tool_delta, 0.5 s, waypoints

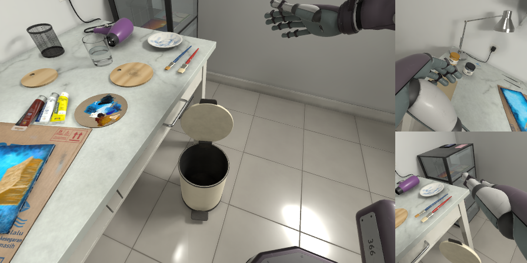R 184 226 477, -72 69 5, 2 -5 100, 31, tips 61 118 83, 27 159 110, 4 170 116, -18 161 111, -41 135 98. L -251 121 -340, -24 53 81, 96 2 27, 114, tips 15 24 137, 21 -109 141, 4 -109 141, -13 -110 136, -28 -111 118. Camera 1148, 1 76 65, 100 -2 0

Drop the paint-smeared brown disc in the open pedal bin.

R542482608520484463501t500500501i500500500m500500500r500500500l499503495 L500500500
